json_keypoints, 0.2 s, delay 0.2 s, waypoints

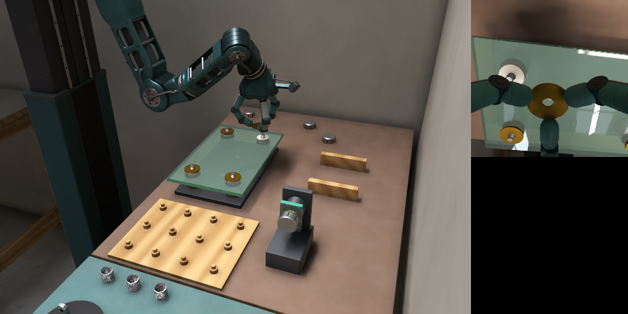R 451 40 115, 0 0 -100, -43 -90 0, 33, tips 0 -26 137, 21 12 137, -20 12 136. Base. Camera 762 -924 619, -32 80 -51, 94 35 -3
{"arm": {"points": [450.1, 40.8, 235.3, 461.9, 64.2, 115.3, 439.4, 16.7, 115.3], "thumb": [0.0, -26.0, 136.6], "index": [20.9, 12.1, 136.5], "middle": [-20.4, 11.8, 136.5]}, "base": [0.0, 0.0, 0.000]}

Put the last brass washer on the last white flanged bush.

{"arm": {"points": [445.1, 87.4, 237.3, 451.8, 105.7, 117.4, 439.7, 69.7, 117.2], "thumb": [0.0, -22.5, 134.3], "index": [13.9, 7.1, 131.5], "middle": [-14.0, 8.3, 132.6]}, "base": [0.5, 0.0, 0.000]}
